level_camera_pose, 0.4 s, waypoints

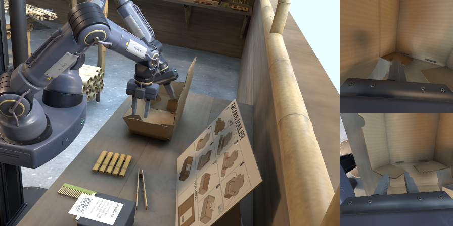R -33 593 1139, -1 100 0, 98 1 -21, 36. L 95 609 1358, 49 86 -10, -84 50 19, 0. Base. Camera 691, 6 45 89, 99 -13 0
R492648535499600500598501479036 L524652589549586490416550519000 B500500500

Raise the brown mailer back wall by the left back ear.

R502652533499600500598501479036 L524653589549586489416550519000 B501500500
